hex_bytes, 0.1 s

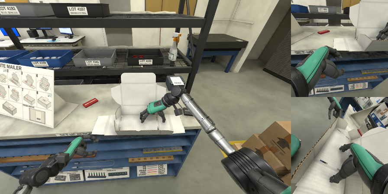R 45 495 407, -3 100 3, -100 -3 2, 96, tips 15 -13 122, 24 106 124, 6 106 125, -10 40 66, -22 39 60. L -241 533 278, 59 75 31, 27 17 -95, 35, tips 15 -24 124, 23 -73 125, 6 -74 125, -10 -40 65, -21 -39 59. Base. Head -8 36. Camera 710, 1 63 78, 100 -1 0

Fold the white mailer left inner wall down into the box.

80080080080080080013A8008008008008008008008008008008008008008008007EC7B98298268187E79DA80087D81A8097BD8168007BD8168017FD8128057FD813800800800800800
